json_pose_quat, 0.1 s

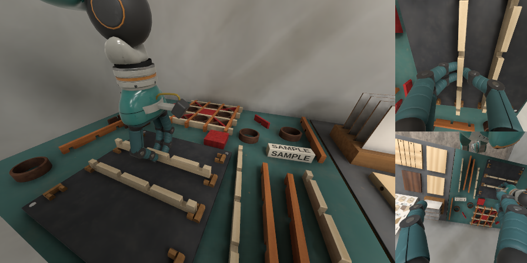R 318 -150 1261, 0 0 -100, 0 100 0, 126, tips 0 -75 146, 12 74 147, -12 74 147. L 420 145 865, 7 -1 -100, -97 25 -7, 3, tips 0 9 144, 12 -11 146, -12 -11 146. Base. Head 10 30. Camera 197 15 1059, 85 15 -50, 17 -99 0
{"right": {"position": [0.318, -0.150, 1.261], "rotation": [0.000, 0.001, 1.000, 0.001], "gripper": 0.126, "thumb": [0.000, -0.075, 0.146], "index": [0.012, 0.074, 0.147], "middle": [-0.012, 0.074, 0.147]}, "left": {"position": [0.420, 0.145, 0.865], "rotation": [0.027, -0.613, 0.789, -0.026], "gripper": 0.003, "thumb": [0.000, 0.009, 0.144], "index": [0.012, -0.011, 0.146], "middle": [-0.012, -0.011, 0.146]}, "base": [0.000, 0.000, 0.000], "head": [0.170, 0.525]}

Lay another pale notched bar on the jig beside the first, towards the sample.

{"right": {"position": [0.319, -0.151, 1.261]}, "left": {"position": [0.420, 0.145, 0.860], "gripper": 0.000, "thumb": [0.000, -0.020, 0.125], "index": [0.012, 0.014, 0.132], "middle": [-0.012, 0.015, 0.132]}}
